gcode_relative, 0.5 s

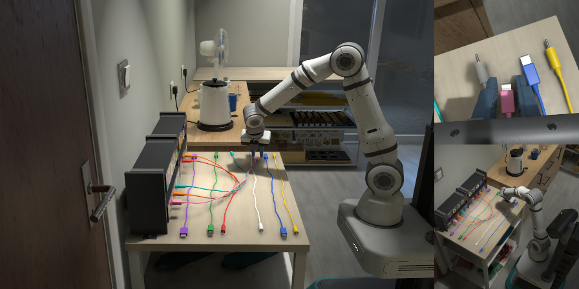R 447 -297 24, -15 -48 -86, -96 29 0, 22. Base. Camera 637 1154 624, -2 -93 -36, -100 2 -1

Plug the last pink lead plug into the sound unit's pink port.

G91 G1 X0.2 Y-0.1 Z-11.3
